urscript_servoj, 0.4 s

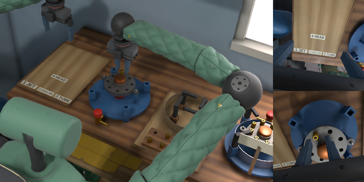R joints 125 25 -100 107 -60 86 -101, 632 52 139, 1 0 -100, 0 -100 0, 30. L joints 133 60 -100 112 120 -106 52, 606 330 222, 0 0 -100, -5 -100 0, 110. Torso joints 329. Camera -453 -546 1188, 65 32 -69, 47 -88 4
servoj([2.1802, 0.4299, -1.7413, 1.8671, -1.0391, 1.5055, -1.7693]) # right
rq_move(185) # right
servoj([2.3150, 1.0531, -1.7517, 1.9631, 2.0870, -1.8520, 0.9005]) # left
rq_move(0) # left
set_torso([0.329])

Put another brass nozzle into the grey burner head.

servoj([2.2314, 0.5563, -1.7307, 2.0089, -1.0041, 1.5215, -1.7483]) # right
servoj([2.3137, 1.0535, -1.7524, 1.9638, 2.0859, -1.8507, 0.9003]) # left
set_torso([0.330])
